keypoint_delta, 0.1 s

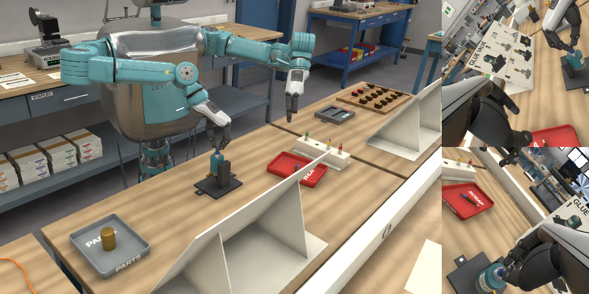R 8 517 955, 0 100 0, 87 0 -49, 4, tips 15 35 124, 24 53 126, 6 55 125. L 226 451 1041, 0 100 0, 17 0 99, 20, tips 15 -22 124, 15 -71 126, 7 -43 74. Base. Camera 660, 2 48 88, 100 -3 0

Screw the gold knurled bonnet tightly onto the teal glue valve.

R500501500504500498496500502t500499500i500500500 L500500500501500504499500496t500500500i500500500m500500500 B500500500
